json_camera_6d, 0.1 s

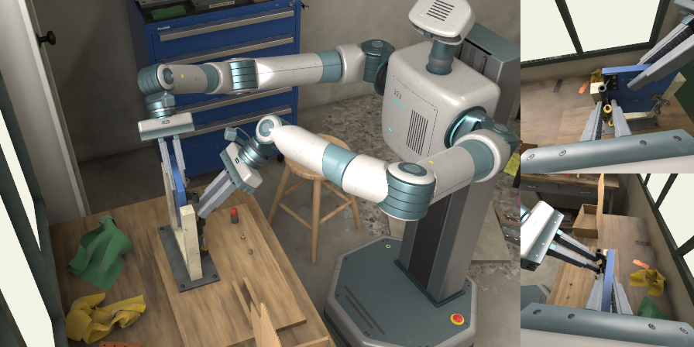R -199 26 1485, 20 98 2, -96 20 -20, 16. L -141 84 1472, -68 69 25, -36 -61 70, 20. Base. Camera 1274, -1 -75 -66
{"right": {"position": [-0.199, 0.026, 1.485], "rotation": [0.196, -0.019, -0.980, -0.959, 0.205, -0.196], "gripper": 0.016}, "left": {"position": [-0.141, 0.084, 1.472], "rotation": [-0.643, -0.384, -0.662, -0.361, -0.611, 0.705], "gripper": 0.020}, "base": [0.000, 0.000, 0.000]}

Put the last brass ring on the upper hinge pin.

{"right": {"position": [-0.199, 0.025, 1.484], "rotation": [0.193, -0.025, -0.981, -0.959, 0.206, -0.194], "gripper": 0.000}, "left": {"position": [-0.140, 0.089, 1.478], "rotation": [-0.644, -0.383, -0.662, -0.359, -0.613, 0.704], "gripper": 0.000}, "base": [0.000, 0.000, 0.000]}
